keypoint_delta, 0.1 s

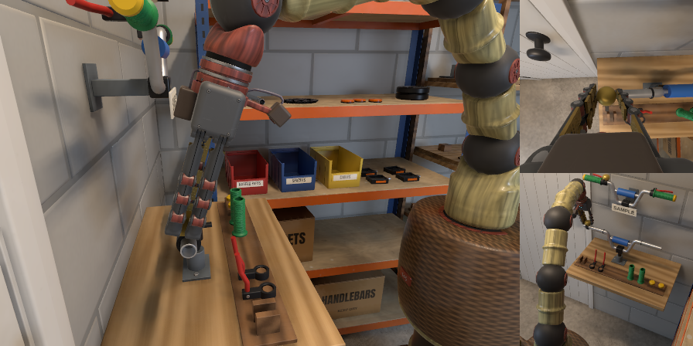R -101 191 395, -31 95 -4, -20 -3 98, 40. Base. Camera 435, 0 32 95, 100 0 0

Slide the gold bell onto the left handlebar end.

R495500530497499508501500491 B500500500
